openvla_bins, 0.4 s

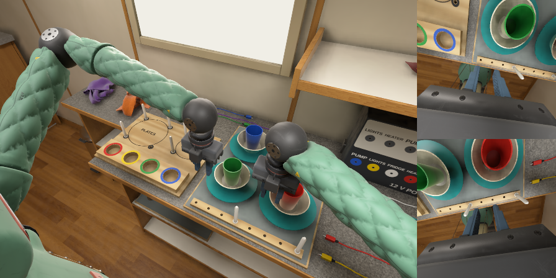R 172 156 666, 2 72 69, 87 32 -37, 30. L -16 92 742, 2 72 70, 87 33 -37, 30. Base. Camera 765, -3 -72 -69

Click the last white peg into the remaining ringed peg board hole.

176 168 97 128 128 128 69 182 167 96 128 128 128 69 128 128 128
